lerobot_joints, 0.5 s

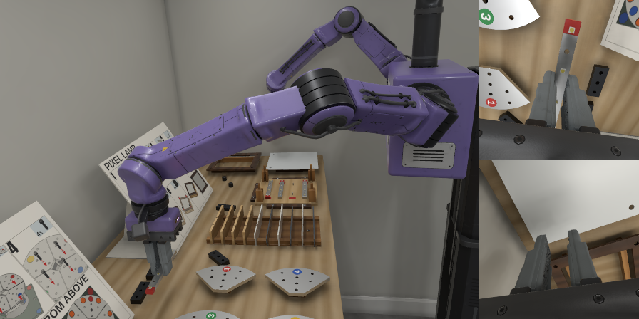R joints 143 19 0 94 -5 -58 18, 531 -340 131, 0 0 -100, 0 100 0, 23. L joints 122 50 23 59 -26 -81 -67, 560 541 100, 0 0 -100, 98 17 1, 13. Torso joints 778. Base. Camera 169 1060 531, 34 -88 -33, -94 -33 -8
{"right_j1.pos": 143.3, "right_j2.pos": 19.2, "right_j3.pos": 0.4, "right_j4.pos": 94.1, "right_j5.pos": -5.1, "right_j6.pos": -57.7, "right_j7.pos": 17.5, "right_grip.pos": 25, "left_j1.pos": 121.7, "left_j2.pos": 50.0, "left_j3.pos": 23.2, "left_j4.pos": 59.4, "left_j5.pos": -26.2, "left_j6.pos": -80.9, "left_j7.pos": -67.5, "left_grip.pos": 14, "t1.pos": 777.9, "forward.pos": 0.0, "left.pos": 0.0, "turn_left.pos": 0.0}

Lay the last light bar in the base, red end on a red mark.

{"right_j1.pos": 143.5, "right_j2.pos": 19.2, "right_j3.pos": 0.4, "right_j4.pos": 94.2, "right_j5.pos": -5.1, "right_j6.pos": -57.8, "right_j7.pos": 17.5, "right_grip.pos": 25, "left_j1.pos": 138.0, "left_j2.pos": 46.8, "left_j3.pos": 17.3, "left_j4.pos": 90.5, "left_j5.pos": -34.8, "left_j6.pos": -72.0, "left_j7.pos": -46.2, "left_grip.pos": 0, "t1.pos": 777.0, "forward.pos": 0.1, "left.pos": 0.0, "turn_left.pos": 0.0}
